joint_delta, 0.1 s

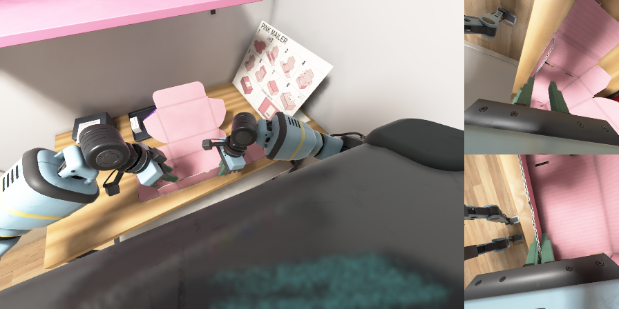R joints 60 36 -58 112 62 -82 151, 409 -92 828, 1 37 -93, 100 0 0, 3. L joints 77 34 -68 114 68 -83 -3, 425 64 897, 5 -33 -94, 97 25 -4, 30. Torso joints 454. Base. Camera 149 -26 1355, 50 -21 -84, -38 -92 0

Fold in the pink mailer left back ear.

R499499500496503502497501 L492542524496502499610500 B500500500
